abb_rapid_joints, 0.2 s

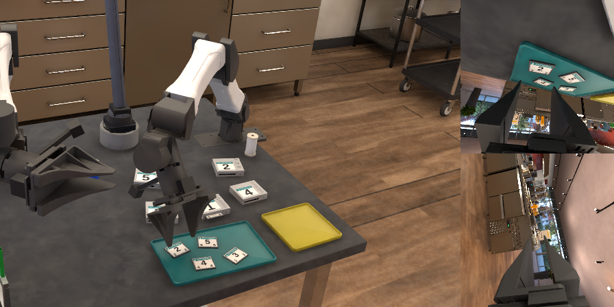R joints -8 23 94 -29 39 91, 592 -211 297, 73 68 2, -2 -1 100, 24. L joints 44 45 63 50 122 52, 475 -23 44, 60 15 -79, -25 97 0, 56. Camera 1405 -461 857, -75 43 -51, 44 89 11
T_ROB_R: MoveAbsJ [-7.7,22.7,94.2,-28.9,39.4,91.0], vmax, fine, tool0;
T_ROB_R: g_MoveTo 24.1;
T_ROB_L: MoveAbsJ [44.4,44.8,63.0,49.9,121.7,52.3], vmax, fine, tool0;
T_ROB_L: g_MoveTo 56.0;

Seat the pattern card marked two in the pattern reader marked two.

T_ROB_R: g_MoveTo 24.0;
T_ROB_L: MoveAbsJ [44.4,45.8,64.9,47.1,121.8,52.5], vmax, fine, tool0;
